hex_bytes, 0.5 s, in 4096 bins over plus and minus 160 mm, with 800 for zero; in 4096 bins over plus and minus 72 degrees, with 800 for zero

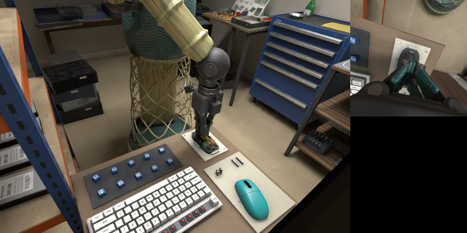R 111 458 518, 0 100 0, 85 0 52, 0. Camera 511, 3 62 78, 100 -4 0

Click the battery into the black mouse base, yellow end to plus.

8067FF8F3800800800FF3
